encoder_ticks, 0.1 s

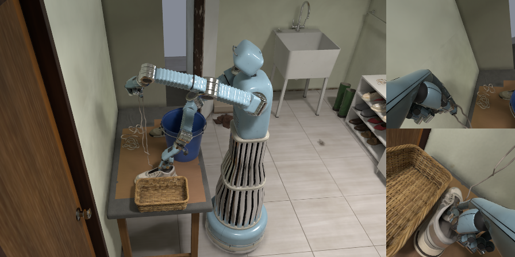R joints 67 6 -79 70 38 -77 86, 495 138 97, -36 0 -93, 93 -5 -36, 0, tips 34 119 86, 32 167 127, 6 63 69, -9 58 63, -21 58 57. L joints 120 45 -123 24 -8 84 140, 634 148 618, -22 -6 -97, -67 74 10, 0, tips 16 -85 124, 18 -93 128, 6 -70 80, -10 -65 57, -22 -62 51. Torso joints 493. Camera 526 1556 1477, -9 -79 -61, -99 10 1
2811,2117,1154,2844,2475,1174,3028,0,34,119,86,32,167,127,6,63,69,-9,58,63,-21,58,57,3418,2557,654,2319,1955,3005,3643,0,16,-85,124,18,-93,128,6,-70,80,-10,-65,57,-22,-62,51,493

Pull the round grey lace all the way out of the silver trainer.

2849,2143,1173,2897,2521,1130,3029,0,35,119,87,33,167,128,6,63,68,-9,58,63,-21,58,57,3452,2643,673,2465,1971,2898,3628,0,19,-105,115,22,-71,119,7,-70,76,-10,-65,57,-21,-62,51,492
